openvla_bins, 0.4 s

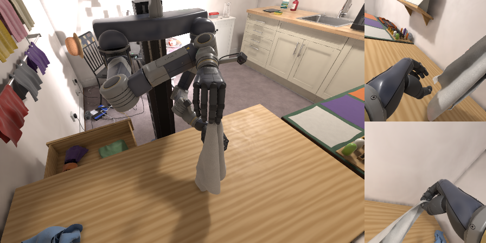R 84 -8 432, 0 99 11, -5 11 -99, 0, tips 15 42 123, 21 55 125, 4 54 124, -12 50 121, -27 52 109. L 128 108 650, 9 92 -38, -99 12 4, 31, tips 14 -24 124, 21 -70 125, 4 -70 125, -13 -70 122, -27 -73 110. Base. Camera 1449, -3 -74 -67

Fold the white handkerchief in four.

128 128 128 128 128 128 0 128 128 128 128 128 128 128 128 128 128 128 128 128 128 128 133 145 112 128 128 128 93 128 129 128 128 128 128 128 128 128 128 128 128 128 127 128 128 128 128
